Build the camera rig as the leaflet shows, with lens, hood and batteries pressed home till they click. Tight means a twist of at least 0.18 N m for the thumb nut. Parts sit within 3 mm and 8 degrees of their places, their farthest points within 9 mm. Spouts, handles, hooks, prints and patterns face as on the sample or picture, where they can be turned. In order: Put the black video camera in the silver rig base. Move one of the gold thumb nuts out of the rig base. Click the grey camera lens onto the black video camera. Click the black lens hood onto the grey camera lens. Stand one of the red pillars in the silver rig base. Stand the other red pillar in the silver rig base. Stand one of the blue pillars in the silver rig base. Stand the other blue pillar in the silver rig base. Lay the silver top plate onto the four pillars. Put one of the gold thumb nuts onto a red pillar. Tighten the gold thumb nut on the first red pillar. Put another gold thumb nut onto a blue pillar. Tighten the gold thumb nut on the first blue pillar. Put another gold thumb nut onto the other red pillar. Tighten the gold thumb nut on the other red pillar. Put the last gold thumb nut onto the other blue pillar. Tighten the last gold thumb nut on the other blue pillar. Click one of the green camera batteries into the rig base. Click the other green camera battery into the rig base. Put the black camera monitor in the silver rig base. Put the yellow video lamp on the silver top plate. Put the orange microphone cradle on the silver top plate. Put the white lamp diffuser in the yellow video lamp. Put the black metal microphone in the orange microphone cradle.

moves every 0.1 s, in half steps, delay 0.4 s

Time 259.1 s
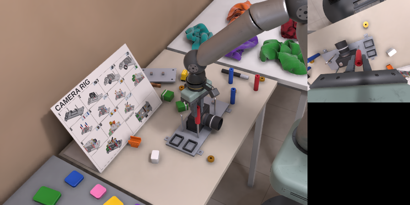C543 R515732480500600500426500432020e585619460

hold
R500504500
R500502500
R499502502
hold
R500502500
R501502496
R503502497
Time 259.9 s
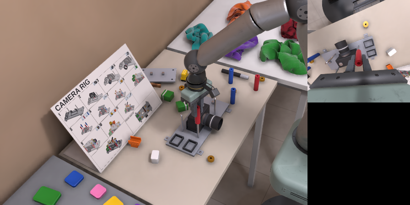C543 R515732480500600500426500432020e585619460

R504502501
R499500502
R494498500
R496498499
R500500500
R502502501
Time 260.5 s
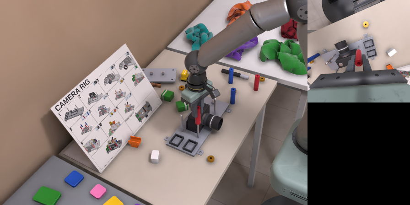C543 R516732480499600500426499432020e585619460

R500504500
hold
R500502500
hold
hold
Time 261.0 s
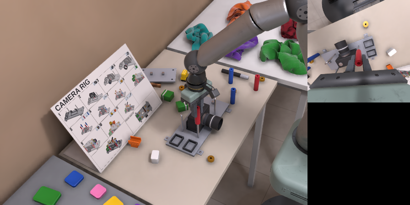C543 R515732480499600500426500432020e585619460

R500512500e489504493
R500528500
R498544499
R500552500
R500556500
R500554500
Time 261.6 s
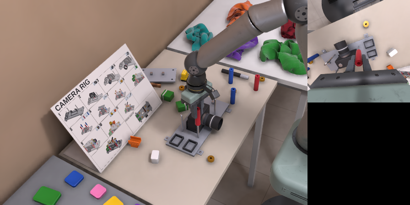C543 R515736480500600500426500432020e582620460

R500542500
R500530500
R500520500
R500516500
hold
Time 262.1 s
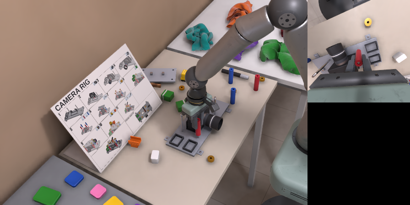C543 R515750480500600500426500432020e573624461

hold
R498502499500500500510
R498502499500500500509
hold
hold
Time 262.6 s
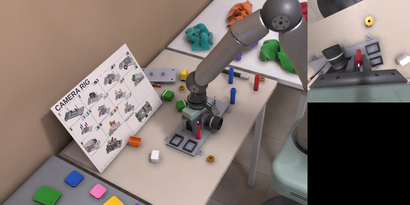C543 R516753480499600500426500432020e571625462

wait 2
R502482501
R499460502
R496434505
R499420512
R525438536
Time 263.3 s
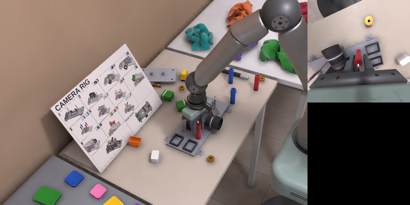C543 R515753480500600500426500432029e572625461

R554470560500500500509
R567490572
R574498572
R576502572
R574500572
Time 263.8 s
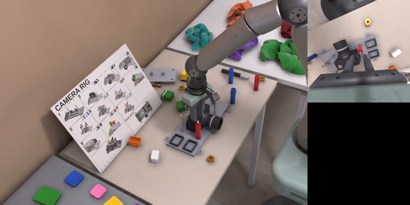C543 R519737486499600500426500432029e585619462

R574500572
R574502572501502498500
R576502572
R574500572
R574500570
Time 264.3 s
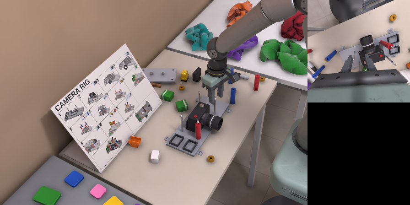C543 R539736506499600500426499432038e594617467

R576502572
R576502572
R574500572
R574500572
R573504568
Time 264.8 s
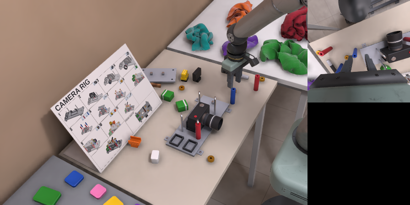C543 R559736526499600500426499433038e597617472

R561518543
R545530518
R524532504
R508528502
R500516500
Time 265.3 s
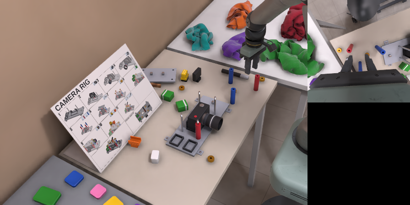C543 R579737546499600500426500433038e598619481

hold
hold
hold
hold
R500514500
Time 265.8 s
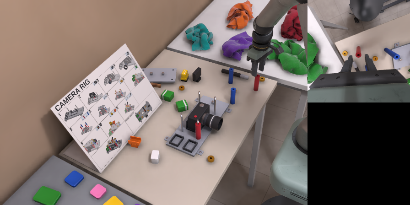C543 R584744547500600500426500433038e596620485

R500530500
R500542500
R500544500
R500534500
R500522500
R501514498
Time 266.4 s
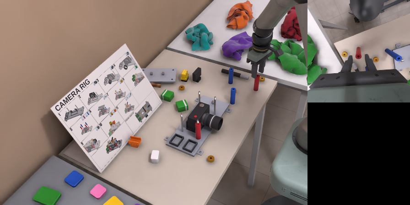C543 R584748547500600500426500433038e594622489

R500508500
R500502500
hold
R500500500500500500477
hold
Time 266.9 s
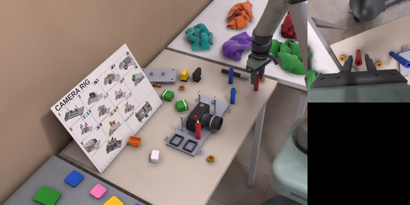C543 R584756547500600500426500433038e592625493

hold
hold
hold
R500500500500500500494
hold
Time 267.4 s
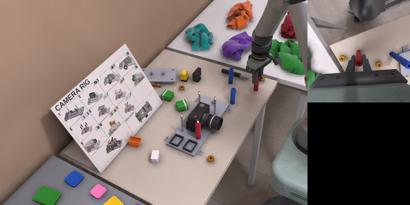C543 R584756547500600500426500433020e592625493

hold
R498480499
R493458494
R473440478
R450430464
R436428454
R431434450498498499500
R427450449498488499500
R422466445500476500500
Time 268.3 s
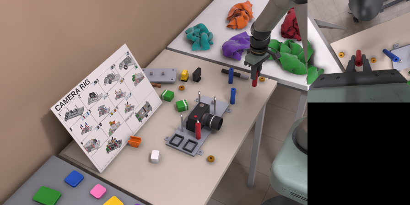C543 R578744542500600501426500433020e595619482

R419480441500468500500
R417484440500464500500
R417478440499462502500
R420468443499462502500
R429466449499466502500
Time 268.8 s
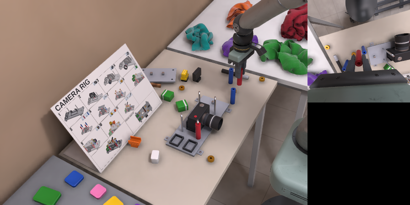C543 R558731527500600500438501422020e599616470

R441474457498470499500
R462494473500482500500
R483514487500492500500
R495514496
hold
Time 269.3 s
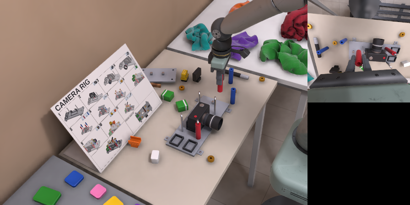C543 R537724512500600500467500406020e598616466

hold
hold
hold
R502508501
R502516501
R500518500
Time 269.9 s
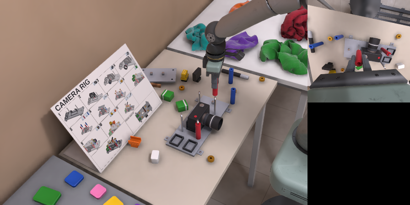C543 R535726510500600500470500405020e596616467

R500514500499500502500
R500514500
R500516500
R500516500
R500512500
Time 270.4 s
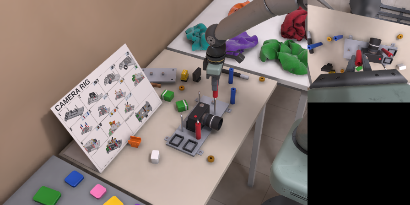C543 R535729510499600500470500405020e594617467

R500508500
hold
hold
R500504500
R500502500
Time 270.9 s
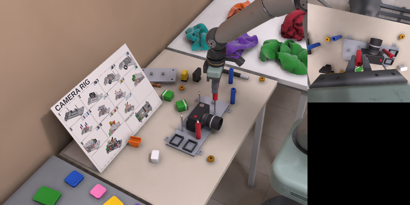C543 R535732510499600500470499405020e593617468

R499502502
hold
R500502500
R501502496
R502502499
hold
R499500502
R496498501
hold
R500500500
R502502501
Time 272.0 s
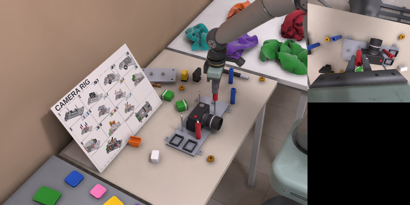C543 R535732510499600500470499405020e593617468

R502504501
hold
R500502500
hold
hold
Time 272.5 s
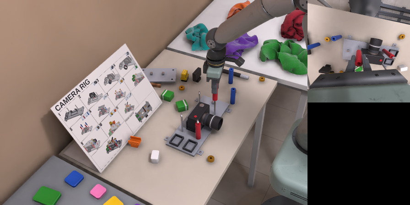C543 R535732510499600500470500405020e592617468

R500512500
R500528500
R500544500
R500552500e462514510
R500556500
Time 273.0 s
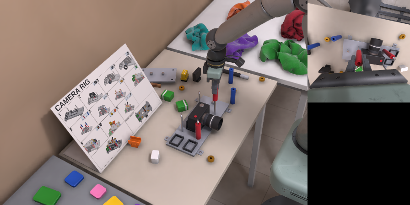C543 R535734510499600500470500405020e592617469

R500554500
R502542501
R500530500
R500522500
R499516502
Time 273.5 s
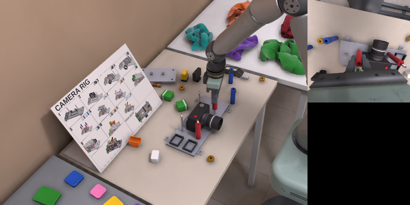C543 R535748510499600500470500405020e582621472

hold
hold
R500502500500500500510
R500502500500500500508
hold
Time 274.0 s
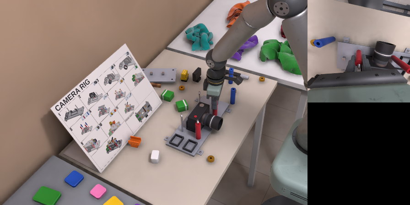C543 R535753510499600500470500405020e578623475

hold
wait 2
R500480500
R500460500
R500434500
R505418505
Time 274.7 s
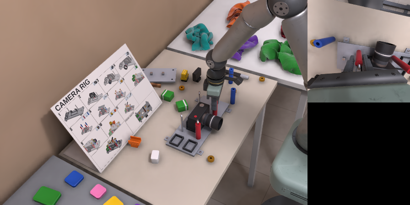C543 R535753510499600500470500405028e578623475

R525438530
R547474556501502498510
R559502572
R564516571
R565522551
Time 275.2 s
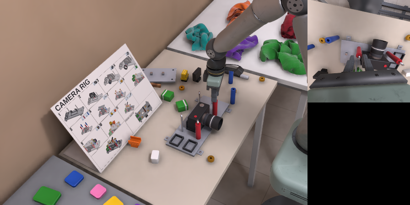C543 R536738511499600500470500404028e590618470

R562522523
R540522507
R514524502
R500516500
hold
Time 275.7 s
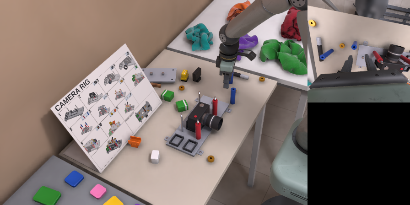C543 R553740528500600500469500405038e592619476

hold
hold
hold
R500514500
R500530500
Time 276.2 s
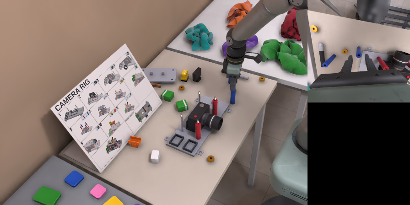C543 R556744528500600500469500405038e591619477

R499542502
R500546500
R500536500
R500522500
R500512500
R500508500
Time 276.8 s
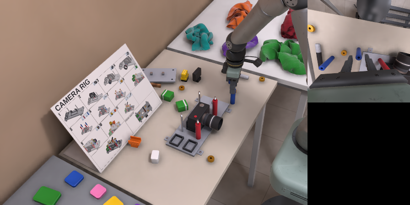C543 R556751528500600500469500405038e586622482

hold
hold
R500500500500500500477
hold
hold
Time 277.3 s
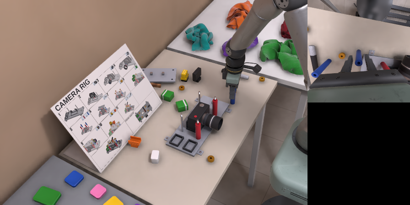C543 R556756528500600500469500405038e584624484

hold
hold
R500500500500500500494
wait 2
R500482500
R495460496
R476438487
R454424479
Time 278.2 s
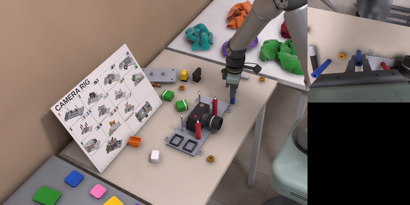C543 R556756528500600500469500405019e584624484

R443418474
R438422471
R429432464
R422446458
R418464453
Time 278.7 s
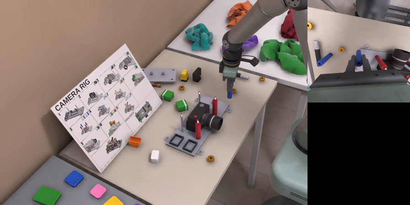C543 R549741525500600500469500405019e591619474

R415480446
R414492441
R413500439
R416496436
R423488433
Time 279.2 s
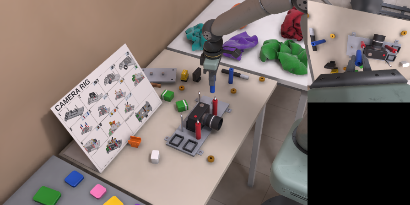C543 R529726513500600500469500405019e589618468

R436488437
R450494449
R471506469
R487516486
R497512497
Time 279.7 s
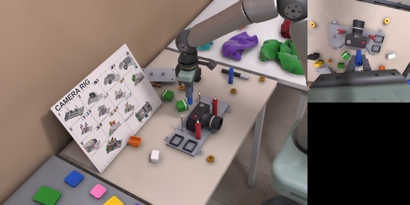C543 R506724495500600500469500405019e579622465

hold
hold
hold
hold
R500510500
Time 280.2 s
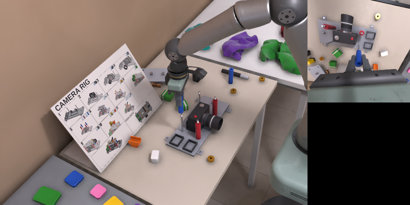C543 R501726489500600500469500405019e576623464

R500518500
R500518500
R502512501
R500512500
R500516500e491504494
R500516500
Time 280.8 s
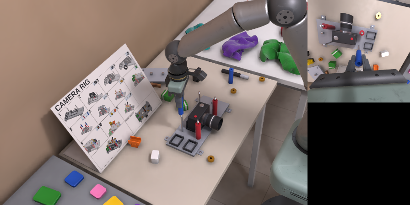C543 R501729489500600500469500405019e574624465

R500514500
R500508500
hold
hold
R500504500
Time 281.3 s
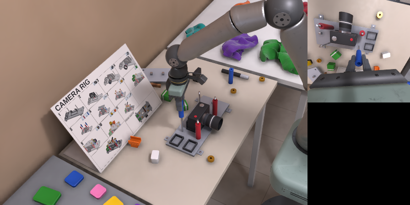C543 R501732489500600500469500405019e573624464

R500502500
R499502502
R499502504
R500502500
R501502496
R502502499
R504502501
R499500502
R494498500
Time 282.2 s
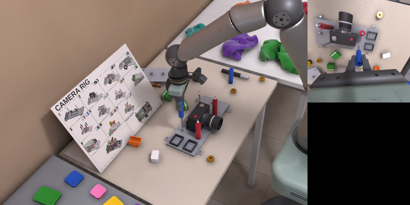C543 R501732489500600500469500405019e573624464

hold
R499500502
R500502500
R500504500
hold
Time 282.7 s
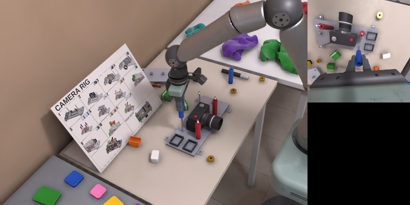C543 R501732489501600500469500405019e572625464

hold
hold
R500514500
R500528500
R500542500
R500552500
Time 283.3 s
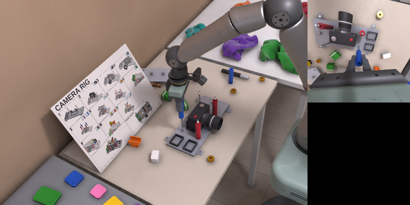C543 R501733489500600500469500405019e572625464

R500558500
R500554500
R500542500
R502530501
R500520500
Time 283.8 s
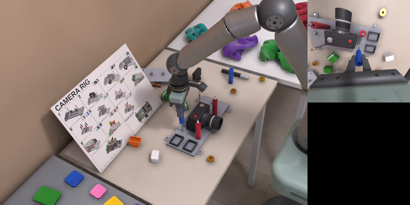C543 R501743489500600500469500405019e566628466

R500516500
hold
hold
R500502500500500500510
R500502500500500500508
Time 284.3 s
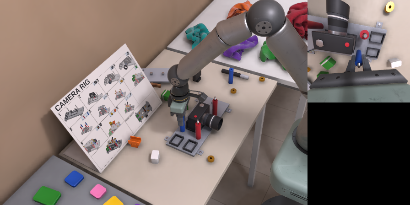C543 R501753489500600500469500405019e562632467

hold
hold
hold
hold
R500480500
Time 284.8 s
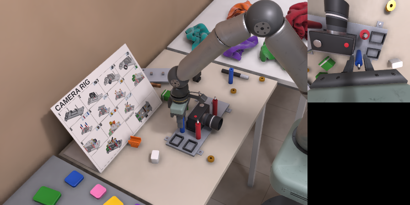C543 R501754489500600500469500405027e562632467

R502458501
R511432499
R524418502
R544438529501508502500
R555470563504518507511
R558492582506524508500
R562500585506526508500
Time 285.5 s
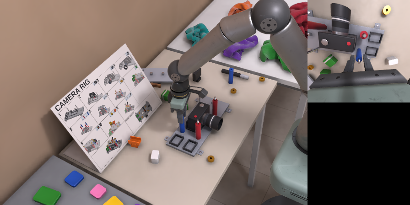C543 R502742489499600500470500405027e571626465

R561504589504524507500
R561504589504524507500
R559506589505522505500
R561506587501520502500
R563506588499516498500
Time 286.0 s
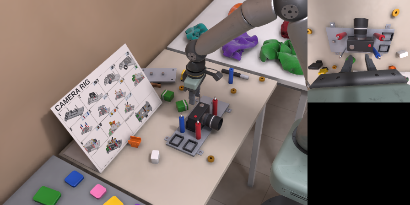C543 R518736508493600505452501412038e582621469

R563504588495514495500
R562504585493512494500
R562506585493512494500
R564504584495512495500
R565506580495512495500
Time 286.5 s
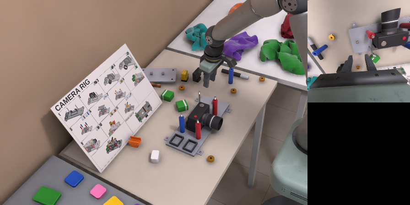C543 R535738533492599507437501423038e584622478

R565510567495510495500e493520542
R559516551495508495500
R536522526497506497500
R516524511
R501516502
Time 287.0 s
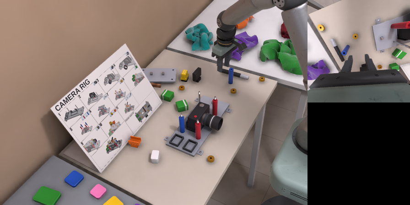C543 R552739556498600501428500431038e583627491

R500506500
hold
hold
hold
R502514501
